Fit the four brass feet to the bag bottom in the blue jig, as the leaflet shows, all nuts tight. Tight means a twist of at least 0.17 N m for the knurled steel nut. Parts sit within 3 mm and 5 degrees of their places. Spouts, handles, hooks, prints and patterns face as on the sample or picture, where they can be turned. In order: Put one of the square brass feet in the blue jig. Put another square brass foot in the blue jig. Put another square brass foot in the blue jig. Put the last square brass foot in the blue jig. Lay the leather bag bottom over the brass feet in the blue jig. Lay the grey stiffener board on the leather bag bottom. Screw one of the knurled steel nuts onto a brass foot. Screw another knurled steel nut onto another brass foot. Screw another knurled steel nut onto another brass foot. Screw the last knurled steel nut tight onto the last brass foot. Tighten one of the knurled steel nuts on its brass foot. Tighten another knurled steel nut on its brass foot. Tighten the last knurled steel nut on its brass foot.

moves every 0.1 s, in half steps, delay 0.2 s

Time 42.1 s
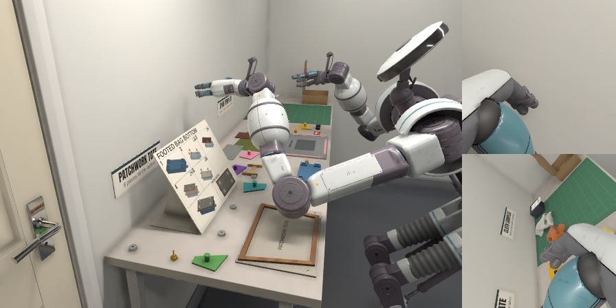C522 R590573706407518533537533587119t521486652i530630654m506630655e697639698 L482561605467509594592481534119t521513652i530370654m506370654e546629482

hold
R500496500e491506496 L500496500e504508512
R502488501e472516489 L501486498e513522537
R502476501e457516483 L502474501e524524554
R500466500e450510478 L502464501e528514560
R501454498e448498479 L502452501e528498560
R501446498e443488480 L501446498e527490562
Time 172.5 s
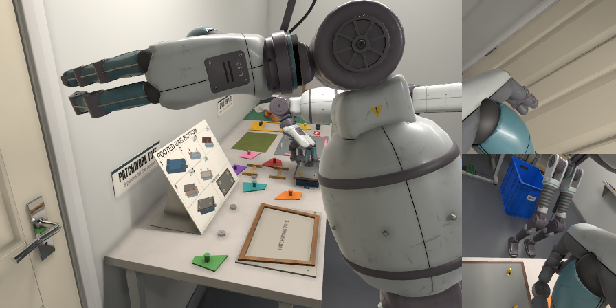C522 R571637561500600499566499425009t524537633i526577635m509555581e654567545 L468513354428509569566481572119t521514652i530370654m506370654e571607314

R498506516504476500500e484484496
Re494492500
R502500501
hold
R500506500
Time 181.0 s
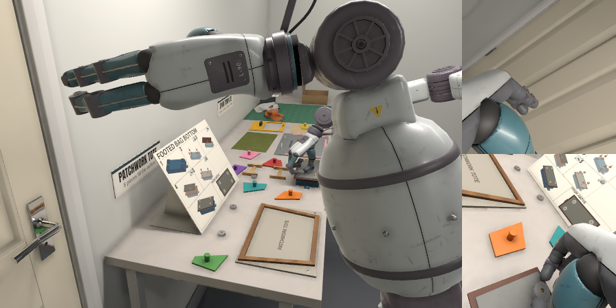C522 R572648566501600501410501457015t524533633i526583635m509554593e696554556 L468513355428509569566481572119t521514652i530370654m506370654e571607314

R499502497499398497500e391532483
R499502497499388497500
R497500497501384496500
R500500496501382496500e365512460
R501500496504380495500
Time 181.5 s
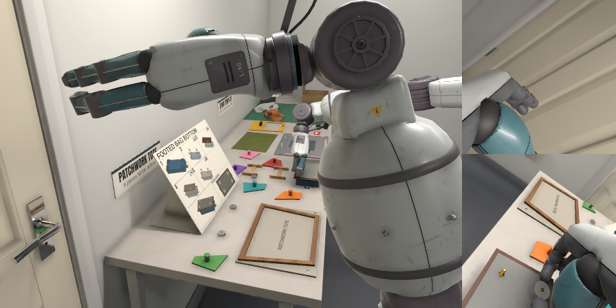C522 R571648566499600500475499403015t524533633i526583635m509554593e674562552 L468513355428510569566481572119t521514652i530370654m506370654e571607314

R501498498504382495500
R503500499504382495500e422490469
R503500499504396495500
R502498501504438495500
R504500501504478495500
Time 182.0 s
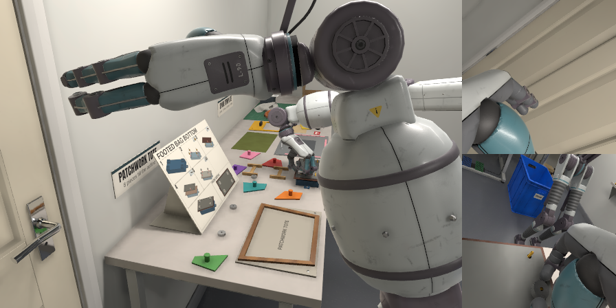C522 R572648566499600499572500431015t524533633i526583635m509554593e648563544 L468513354428510569566481572119t521514652i530370654m506370654e571607314

hold
R499500502
Rt500502500i500497500
R500500500t500505500i501495500
Ri501495500
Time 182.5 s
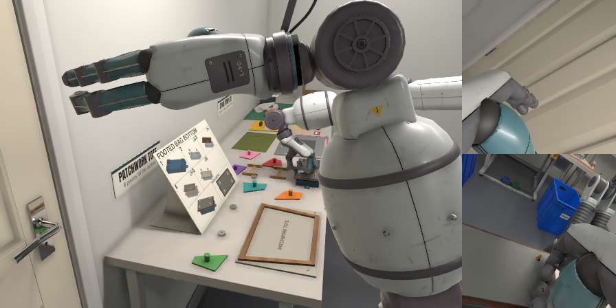C522 R572648566501600500583499444015t524533633i526583635m509554593e645562542 L468513355428509569566481572119t521514652i530370654m506370654e571607314

R503500499i501495500
R502500501500504500500t500499499i500499499
R500502500500512500500t500501499i500497498m500500498
R498502499500530500500t501504498i501495497m500499496
R497500501502568501500t501505498e520506508
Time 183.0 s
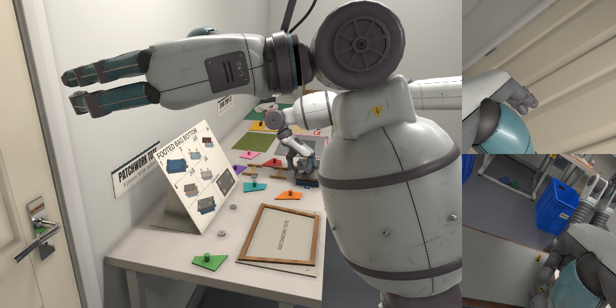C522 R572648566501600501582499443010t524536633i526578635m509554593e645562542 L468513354428509569566481572119t521514652i530370654m506370654e571607314

R499500504502600501500t501506498i501494498m500500496
R500500504499616502500m500500496e572506530
R500502504499618504500t501506499m500500496
R500502506499618504500m500500496
R500502506499618504500m500500496e631484539
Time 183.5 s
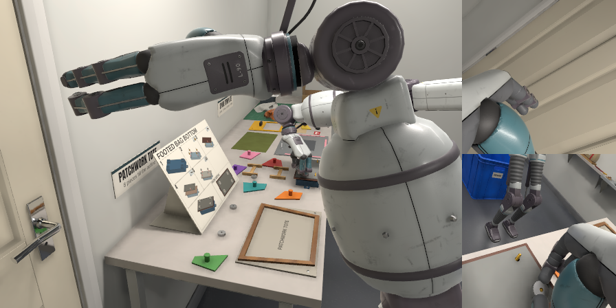C522 R571648566502600502521501402007t524538632i527576634m509554586e653564546 L468513354428509569566481572119t521514652i530370654m506370654e572607314

R502502507499620504500t501506498m500500496
R502502505499614504500
R503502503500598504500m500501498
R503502503500584504500e584464511
R504502501500576504500
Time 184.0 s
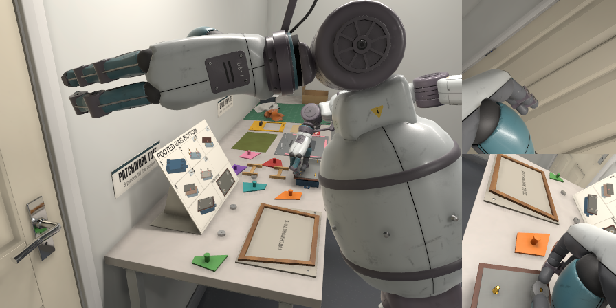C522 R571648567504600501427503432007t524538632i527576635m509554580e684560554 L469513354428509569567481572119t521514652i530370654m506370654e571607314

R504502501500564504500m500501499
R502502501500554504500
R502502501501550503500
R502502501501548503500
R502502501501548503500
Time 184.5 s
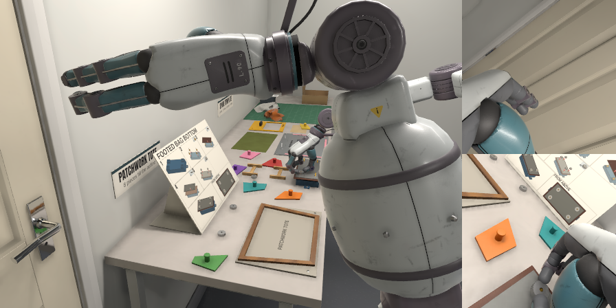C522 R572649567502600500401502485008t524538632i527576635m509555579e699552556 L468513354428509569566481572119t521514652i530370654m506370654e571607314

R502502501500550500500
R502502501500550500500
R500502500500550500500
R502502501502550501500
R502502501502558501500
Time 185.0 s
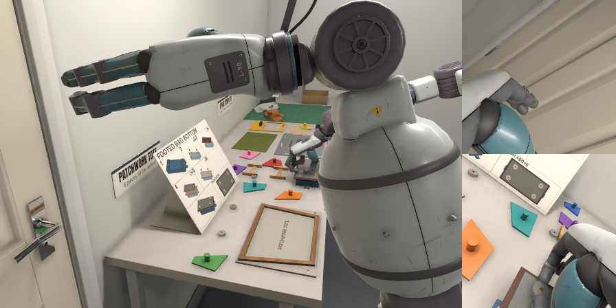C522 R572648567502600500404502529008t524538632i527576635m509555579e703550556 L468513354428509569566481572119t521514652i530370654m506370654e571607314

R502502501502568501500
R501502498502576501500
R501502498500588500500e448524497
R501502498501604498500
R501502498501616498500
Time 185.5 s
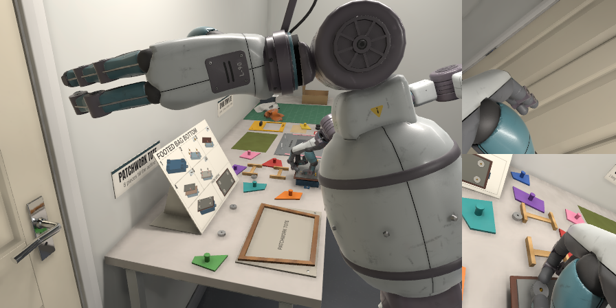C522 R573648567500600500437500577008t524538632i527576635m509555579e700554556 L468513354428509569566481572119t521514652i530370654m506370654e571607314

R501504496501620498500e393544484
R501504496501618496500
R500504496502618494500
R500504496500618496500e394546465
R498504495500618496500
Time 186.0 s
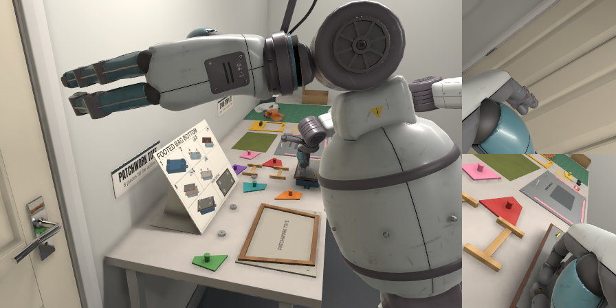C522 R573648567499600501533500594008t523538632i527576635m509555579e678563553 L468513354428509569566481572119t521514652i530370654m506370654e571607314

R498504495500590496500
R500504496500544496500
hold
hold
R500504500t503506498i501495498
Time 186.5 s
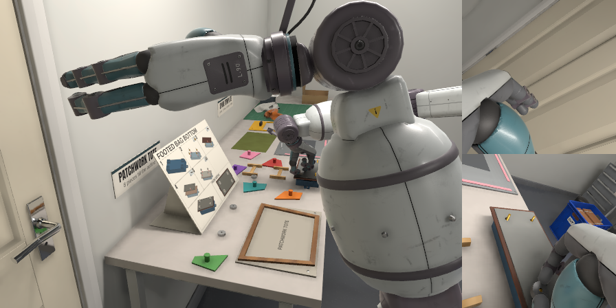C522 R573648566501600502588498548008t523538632i527576635m509555579e659572546 L468513354428510569566481572119t521514652i530370654m506370654e571607314

R499504502498500499500t501503499i500498499
R499504502498498499500t499500500i499500500e499492502
R499504502498492499500t500499500i500501500
R499502502498478499500t500499500i500501500
R499502502499440502500t500498500i500501500
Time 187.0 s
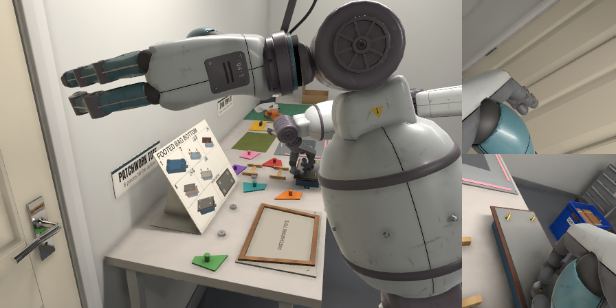C522 R573648566501600502587498550008t523537632i526576635m509555579e658572545 L468513354428509569566481572119t521514652i530370654m506370654e571607314

R500500504499404502500t500498500i500502500
R503498503498386499500t500496500i499504500e591456536
R501496503498382499500t500496500
R499498502499380502500i500501500
R499498502499380502500t501500501i500501500m500499505e612452522
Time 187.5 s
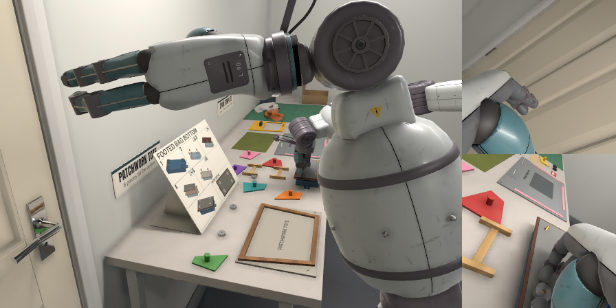C522 R573648567502600501535498594015t523533632i526580635m509555579e671566551 L468513355428509569566481572119t521514652i530370654m506370654e571607314

R499498502497384501500t501502501i500501500m500500507
R499496502497388501500m500500507
R500500500497400503500m500500507
R500498500497414503500m500499506
R497498501497424503500m500500505e532476502
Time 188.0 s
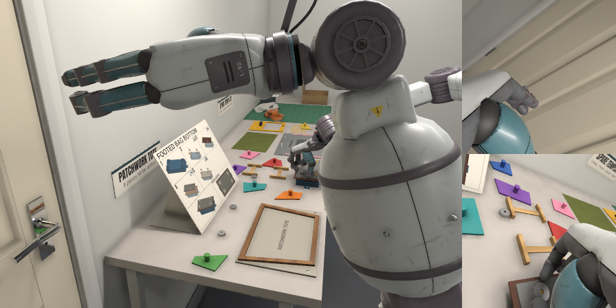C522 R573648567503600502437501578015t524533633i526582635m509555586e695555556 L468513354428509569566481572119t521514652i530370654m506370654e571607314

R497500501497432503500
R497498503497442503500
R498500499497450501500
R496496500497452501500
R497498501497452501500
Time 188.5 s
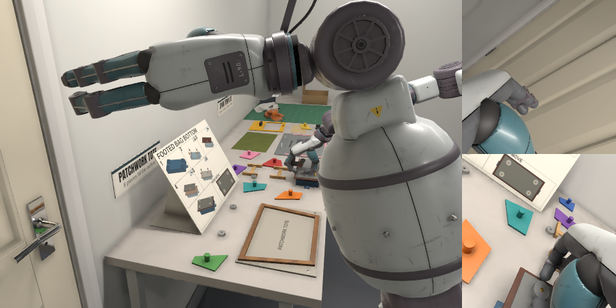C522 R572648567502600501404502527015t524534633i526582635m509555592e703551556 L468513354428509569566481572119t521514652i530370654m506370654e571607314

R497500501497450501500e485500500
R498500499497450501500
R496498499498450499500
R498500499498448499500e470512499
R496500499500442500500
